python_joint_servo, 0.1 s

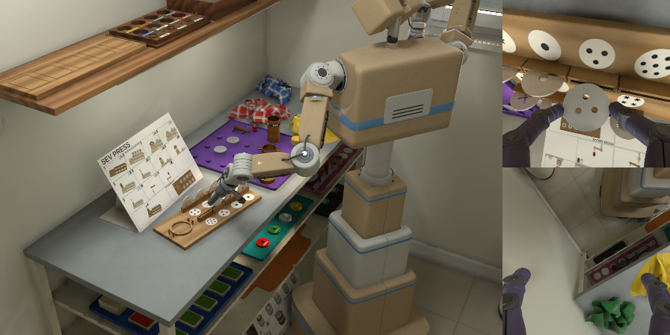R joints -31 143 20 110 -52 33 56, 360 -389 327, 0 0 -100, 0 100 0, 126, tips 0 -74 146, 0 74 147. L joints -49 22 67 90 -63 -3 -37, 110 624 77, 63 10 -77, -45 85 -27, 51, tips 0 34 146, 0 -33 147. Torso joints 665. Base. Camera -1530 1181 1285, 78 -33 -53, -39 -92 0
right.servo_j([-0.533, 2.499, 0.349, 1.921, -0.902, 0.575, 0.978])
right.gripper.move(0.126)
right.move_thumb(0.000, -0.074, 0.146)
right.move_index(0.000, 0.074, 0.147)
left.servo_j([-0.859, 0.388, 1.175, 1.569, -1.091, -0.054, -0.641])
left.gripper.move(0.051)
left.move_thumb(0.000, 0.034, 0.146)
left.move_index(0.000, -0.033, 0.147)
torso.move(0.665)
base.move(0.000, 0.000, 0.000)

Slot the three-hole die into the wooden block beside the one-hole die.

left.servo_j([-0.850, 0.393, 1.170, 1.566, -1.086, -0.065, -0.633])
left.gripper.move(0.036)
left.move_thumb(0.000, 0.025, 0.144)
left.move_index(0.000, -0.020, 0.144)
